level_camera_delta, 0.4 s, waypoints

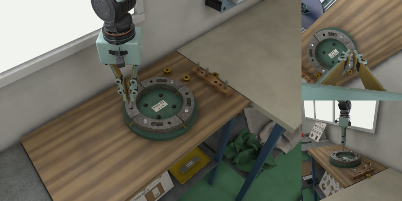R -107 637 604, 0 100 0, -99 0 10, 10. Base. Camera 1585, -4 74 67, 100 5 0

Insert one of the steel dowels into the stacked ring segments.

R501521500500500500490 B500500500
